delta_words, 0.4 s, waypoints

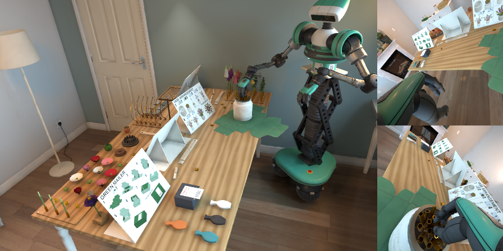R 362 955 2078, -7 100 -3, -78 -7 -62, 3, tips 16 37 124, 24 55 125, 7 54 125, -10 43 56, -22 42 51. L 671 826 1611, 0 100 0, 94 0 35, 28, tips 15 -25 124, 24 -68 126, 6 -69 125, -10 -40 66, -21 -39 60. Base. Camera 1152, -4 50 87, 100 9 0

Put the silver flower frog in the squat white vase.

R down 8 away 1 tipaway 0 close 3t500509497i499495498m500495497r500500500l501499501 L right 0 tipaway 0t500500500i500500500m500500500r500499500l500500500 B500500500
